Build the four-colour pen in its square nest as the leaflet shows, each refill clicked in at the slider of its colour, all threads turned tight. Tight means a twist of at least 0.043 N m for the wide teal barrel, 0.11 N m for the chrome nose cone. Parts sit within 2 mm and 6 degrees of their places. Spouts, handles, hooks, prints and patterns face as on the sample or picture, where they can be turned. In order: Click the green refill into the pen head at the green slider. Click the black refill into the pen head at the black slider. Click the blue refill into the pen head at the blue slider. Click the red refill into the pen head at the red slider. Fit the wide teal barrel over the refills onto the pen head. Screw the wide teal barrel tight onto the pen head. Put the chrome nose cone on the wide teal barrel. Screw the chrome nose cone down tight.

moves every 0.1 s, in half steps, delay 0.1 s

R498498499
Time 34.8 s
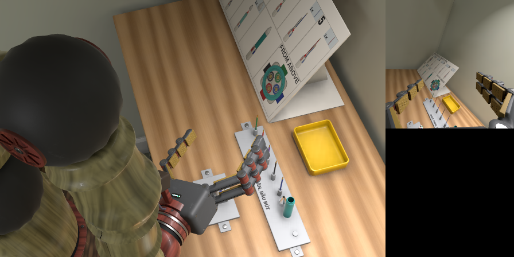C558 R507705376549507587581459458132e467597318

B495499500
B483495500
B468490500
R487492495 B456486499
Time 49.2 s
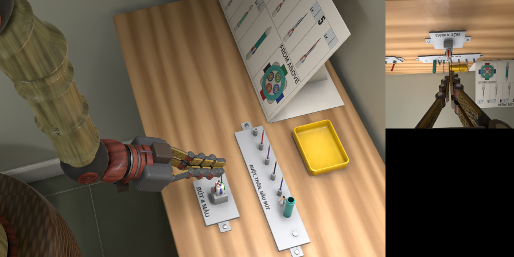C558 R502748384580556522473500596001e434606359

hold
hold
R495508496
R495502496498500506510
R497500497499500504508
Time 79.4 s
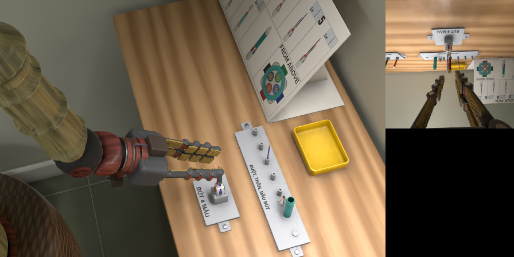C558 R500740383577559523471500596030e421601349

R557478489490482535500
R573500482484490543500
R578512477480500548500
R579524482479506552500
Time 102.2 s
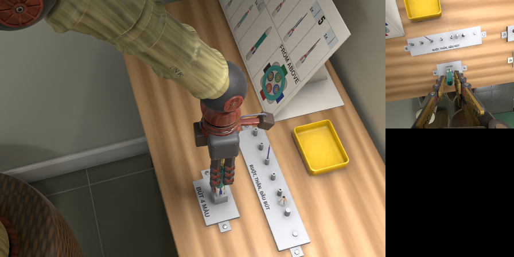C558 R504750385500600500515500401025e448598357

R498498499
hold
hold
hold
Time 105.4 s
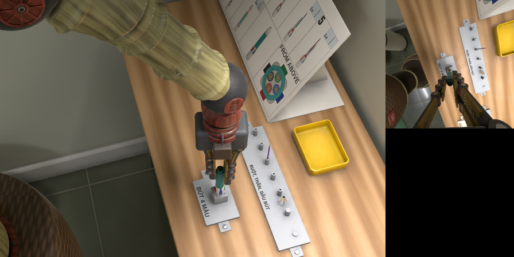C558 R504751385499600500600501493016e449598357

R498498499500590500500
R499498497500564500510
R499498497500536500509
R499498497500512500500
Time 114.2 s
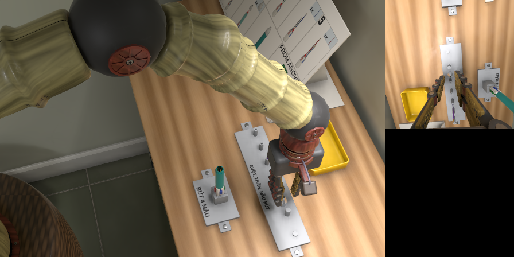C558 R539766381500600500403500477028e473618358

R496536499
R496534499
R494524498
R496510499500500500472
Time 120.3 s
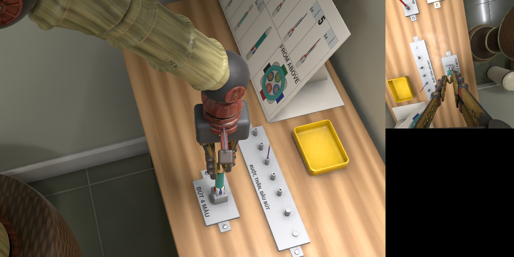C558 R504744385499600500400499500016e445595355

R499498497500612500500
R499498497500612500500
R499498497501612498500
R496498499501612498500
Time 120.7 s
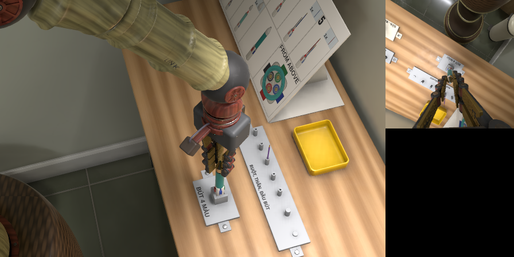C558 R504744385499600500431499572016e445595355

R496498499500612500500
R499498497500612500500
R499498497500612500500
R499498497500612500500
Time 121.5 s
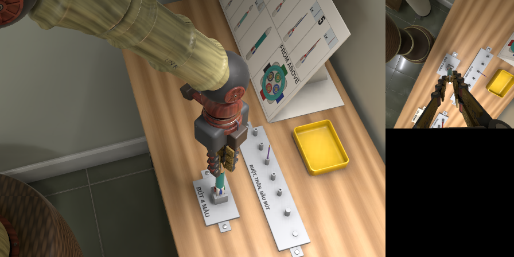C558 R504744385499600500575501566016e445595355

R497498497500612500500
R499498497500612500500
R498498499500612500500
R498498499500610500500
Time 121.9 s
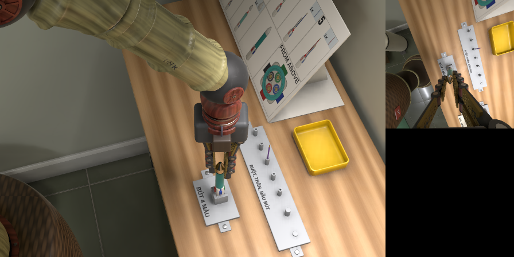C558 R504744385500600500600501491016e445595355

R499498497500590500500
R499498497500564500510
R499498497500536500509
R498498499500512500500
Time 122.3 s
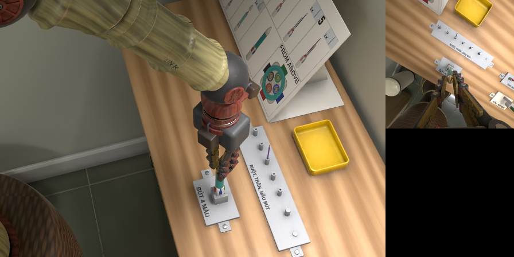C558 R504744385499600500574501433016e445595355

R498498499501482498500
R497496497501456498500
R497494497500426500500
R498494499500402500500
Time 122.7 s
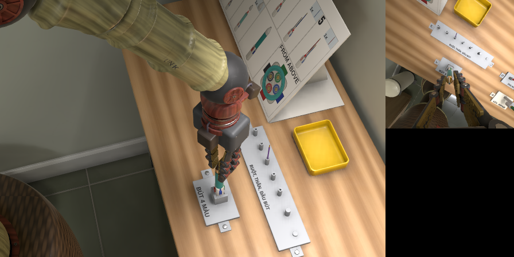C558 R504744385500600500580500439024e445595355

R498496499500390500500
R499498497500388500500
R499496497500388500500
R499496497500388500500
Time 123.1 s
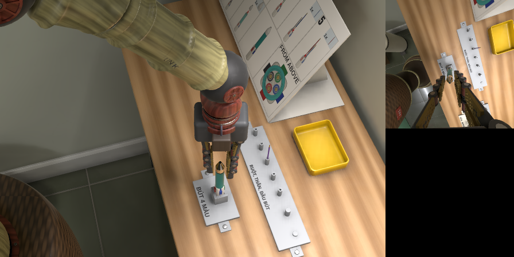C558 R504744385500600500600500510025e445595355

R496496499500388500500
R496498499502388501500
R498496499502388501500
R499496497500388500500
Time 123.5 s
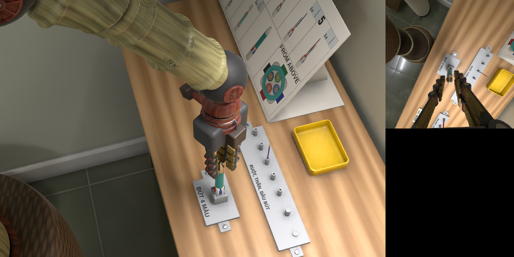C558 R504744385500600500569500572025e445595355

R499496497500388500500
R499498497500388500500
R499498497500388500500
R498496499500388500500
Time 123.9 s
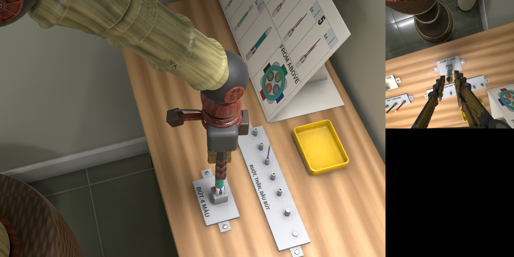C558 R504744385499600500486500599025e445595355

R496496499500388500500
R497496497500388500500
R499496497502388501500
R499496497502388501500
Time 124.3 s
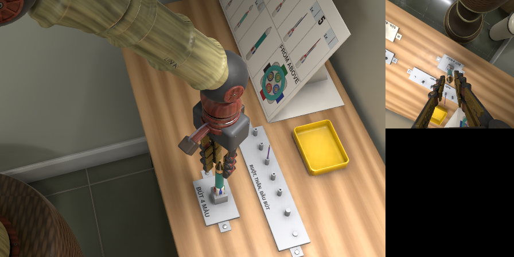C558 R504744385499600500419500558025e445595355

R498498499501388498500
R498498499501388498500
R496496499500388500500
R499496497500388500500
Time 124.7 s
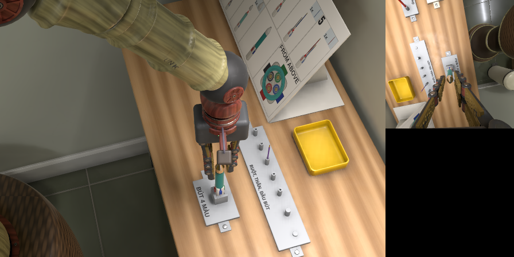C558 R504744385500600500402500481025e445595355

R499496497500388500500
R499496497500388500500
R496496499500388500500
R496498499500392500500
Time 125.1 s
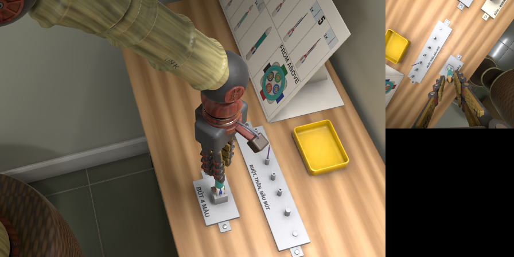C558 R504744385499600500446499416025e445595355

R498498499502412501500
R499496497502436501475
R499496497501464498500
R497496497501484498500
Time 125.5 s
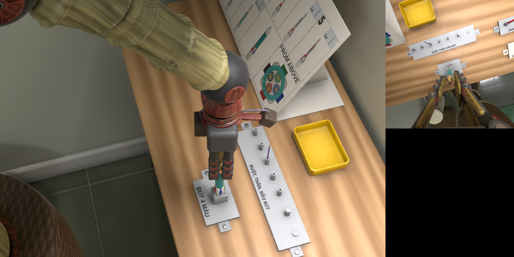C558 R504744385499600500502500400025e445595355

hold
hold
hold
hold
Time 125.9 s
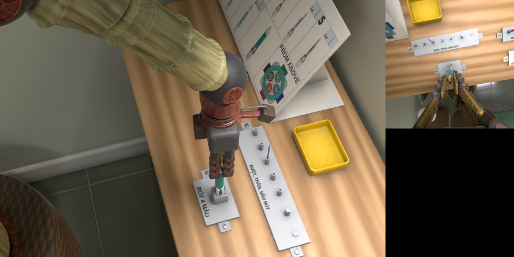C558 R504744385500600500514500401016e445594355

hold
R498496499500522500500
R498496499500546500500
R498496499500576500500
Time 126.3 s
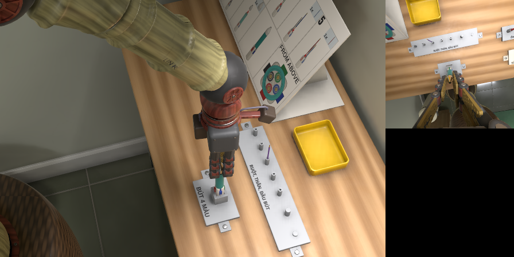C558 R504744385500600500508500400016e445594355

R499498497500598500500
R499498497500610500500
R499498497500612500500
R498498499500612500500
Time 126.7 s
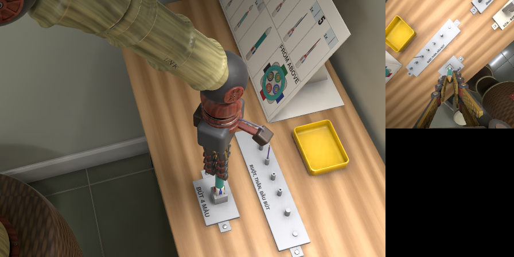C558 R504744385500600500446500416016e445594355

R498498499500612500500
R499496497500612500500
R499496497500612500500
R498496499500612500500
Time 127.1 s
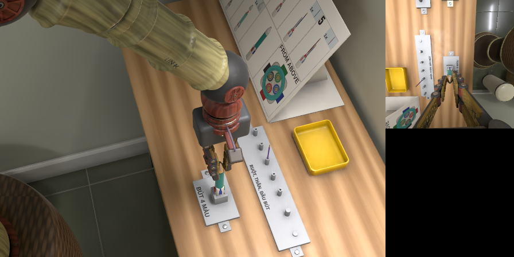C558 R504744385499600500402499480016e445595355

R496496499501612498500
R496498499501612498500
R499498497500612500500
R499498497500612500500
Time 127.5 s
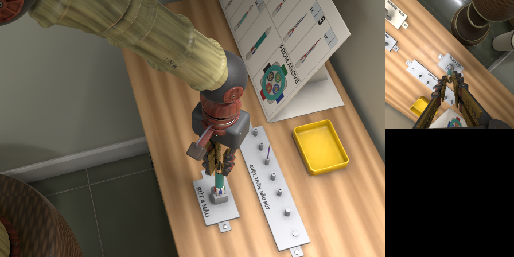C558 R504744385500600500418500557016e445594355

R499498497500612500500
R498496499500612500500
R498496499500612500500
R499496497501612498500
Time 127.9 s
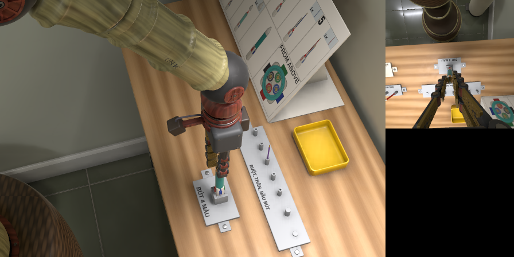C558 R504744385499600500485500599016e445594355

R499498497501612498500
R497498497500612500500
R498498499500612500500
R498498499500612500500
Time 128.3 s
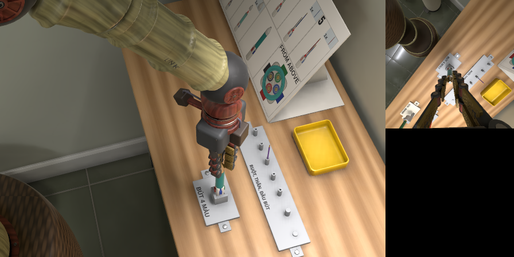C558 R504744385499600500561500580016e445594355

R498498499500612500500
R499496497501612498500
R497496497501612498500
R496498499500612500500
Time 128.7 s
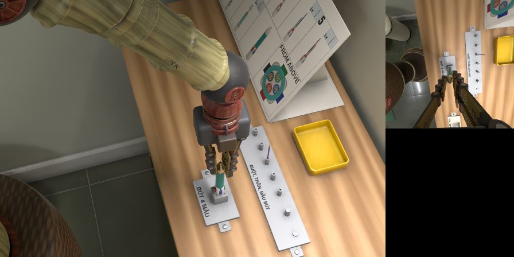C558 R504744385499600500599501511016e445594355

R498498499500610500500
R498498499500590500500
R499496497500564500510
R499496497500536500509
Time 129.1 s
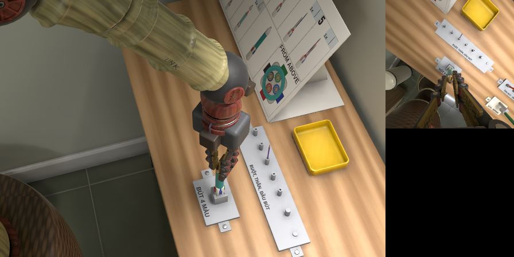C558 R504744385499600500580501440016e445594355

R499496497500512500500
R498496499501482498500
R496498499501456498500
R496498499500426500500
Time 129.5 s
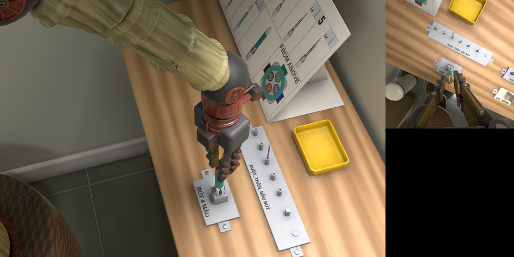C558 R505744385500600500573500432025e445594355

R499496497500402500500
R499496497500390500500
R499496497500388500500
R496498499500388500500
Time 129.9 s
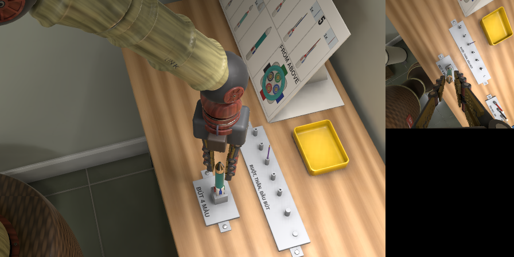C558 R504744385500600500599500489025e445594355

R498496499500388500500
R497496497500388500500
R499496497502388501500
R499498497502388501500
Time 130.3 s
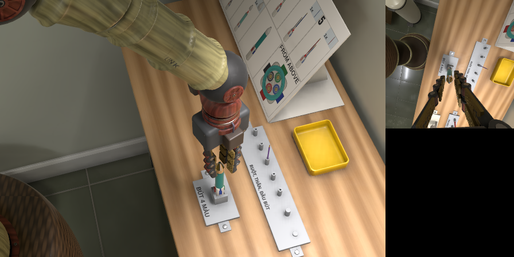C558 R504744385500600500583500556025e445594355

R499498497500388500500
R498496499500388500500
R496496499500388500500
R498496499500388500500
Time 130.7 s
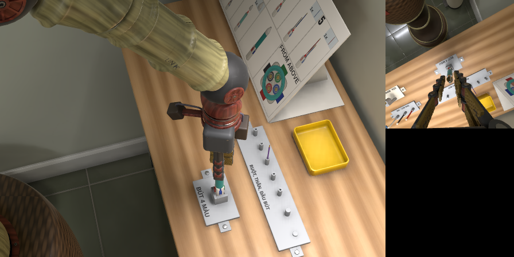C558 R504744385499600500506500600025e445594355

R499496497500388500500
R499496497500388500500
R497498497500388500500
R496498499500388500500
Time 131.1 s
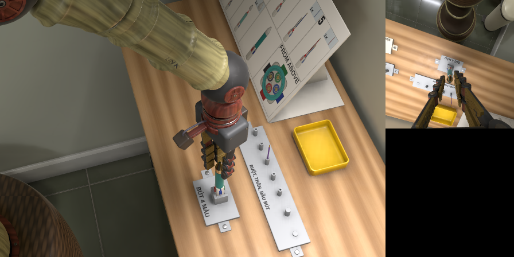C558 R504744385499600500432500573025e445594355

R498496499502388501500
R499496497502388501500
R499496497501388498500
R499496497501388498500
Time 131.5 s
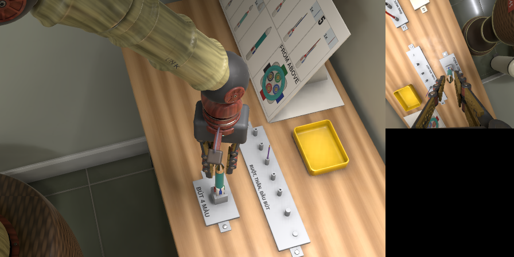C558 R504744385499600500400499502025e446594355

R498496499500388500500
R498498499500388500500
R498498499500388500500
R497496497500388500500
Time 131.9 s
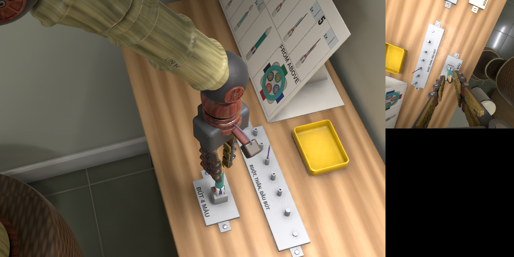C558 R504744385500600500430500429025e446594355

R497496497500392500500
R497496497502412501500
R498496499502436501475
R498496499501464498500
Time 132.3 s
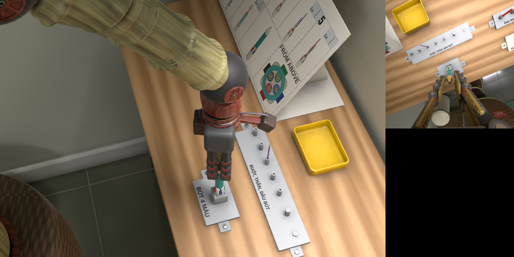C558 R504744385499600500496500400025e445594355

R498496499501484498500
hold
hold
R499498497500500500500
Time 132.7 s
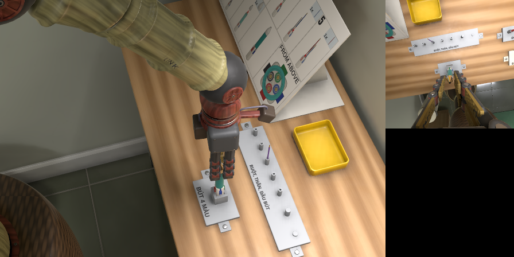C558 R504744385500600500514500401023e445594355

hold
hold
hold
R499498497500522500500
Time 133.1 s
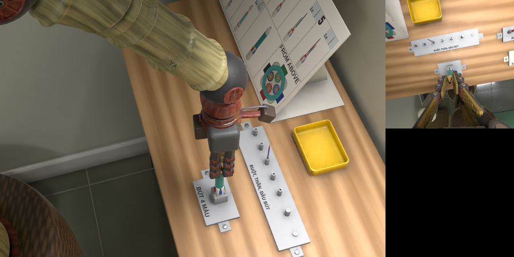C558 R504744385500600500514500401016e445594355

R499498497500546500500
R499498497500576500500
R498498499500598500500
R496498499500610500500
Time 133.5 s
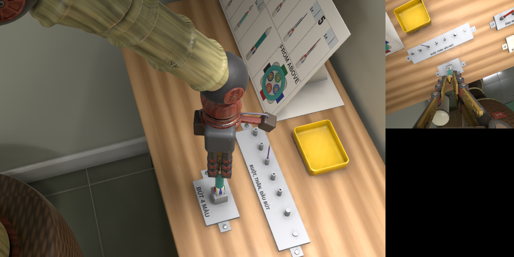C558 R504744385500600500483500401016e445594355

R496498499500612500500
R499498497500612500500
R499498497500612500500
R498498499500612500500
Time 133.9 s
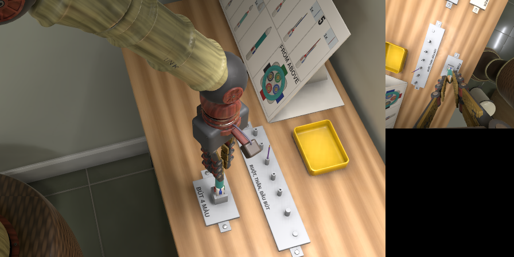C558 R504744385500600500418500443016e445594355

R498498499500612500500
R498498499500612500500
R499498497500612500500
R499498497500612500500
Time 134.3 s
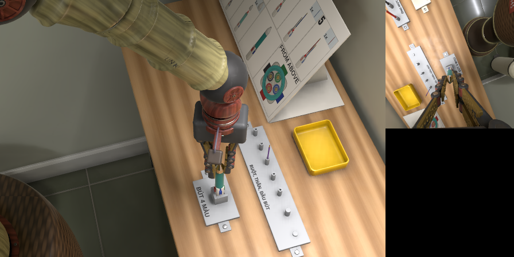C558 R504744385500600500402500520016e445594355

R498498499502612501500
R498498499501612498500
R498498499501612498500
R498498499500612500500
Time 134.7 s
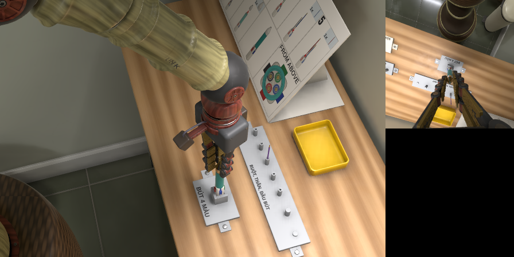C558 R504744385499600500439500579016e446594355

R499498497500612500500
R499498497501612498500
R499498497501614498500
R497498497501614498500
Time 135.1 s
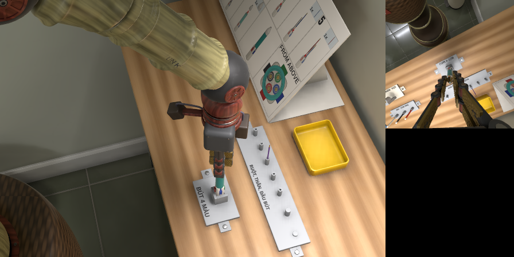C558 R504744385499600500524501597016e446594356

R498498499501612498500
R498498499501612498500
R499498497500612500500
R499498497500612500500
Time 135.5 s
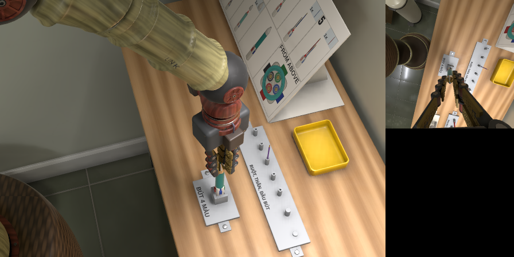C558 R504744385500600500587500549016e446594355

R499498497501612498500
R498498499501612498500
R498498499500608500500
R499498497500588500500
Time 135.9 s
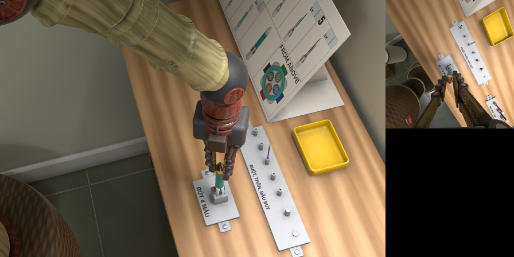C558 R504744385499600500598501480016e446594355

R499498497500564500510
R499498497501536498509
hold
R498498499498482499500
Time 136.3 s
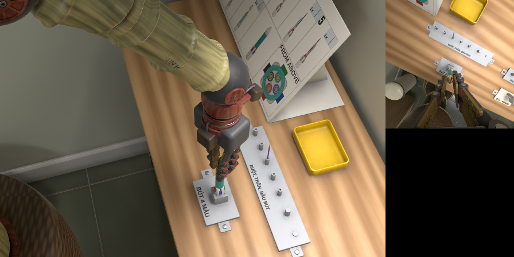C558 R504744385499600500572501430016e446594355

R496498499498456499500
R498496499500428500500
R497496497502408501500
R499496497502398501500
